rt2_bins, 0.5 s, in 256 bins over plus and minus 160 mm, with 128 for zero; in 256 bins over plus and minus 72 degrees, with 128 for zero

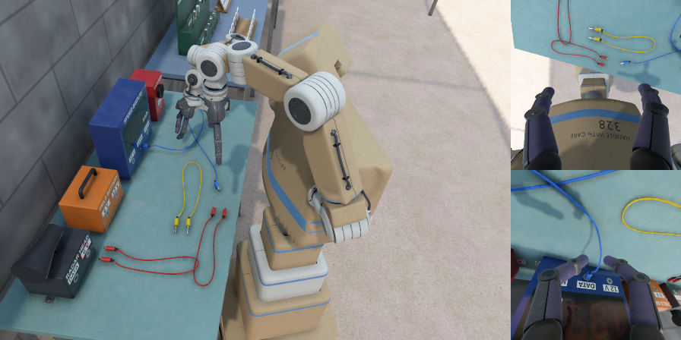R 368 -386 107, 34 10 -93, -8 99 8, 22, tips 0 -19 146, 0 20 147. L 282 -29 368, 0 0 -100, 0 -100 0, 126, tips 0 75 146, 0 -74 147. Base. Camera 393 730 1037, -21 -67 -71, -97 21 8

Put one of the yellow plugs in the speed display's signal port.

0 124 129 128 122 127 131 210 128 128 128 128 128 128 128 128 128 128 128 128 0 128 128 128 128 128 128 128 128 128
